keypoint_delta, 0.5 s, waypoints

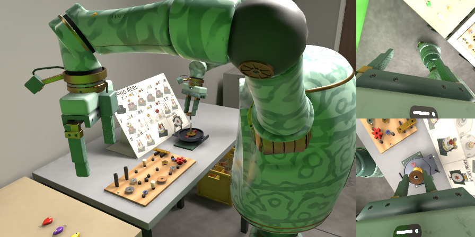R 33 517 1333, -22 95 -20, -67 0 74, 36. L -157 270 511, 0 100 0, 17 0 99, 110. Base. Camera 670, -1 38 92, 100 4 0

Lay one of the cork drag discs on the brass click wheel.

R501512500494499506505499495 L500500500 B500500500
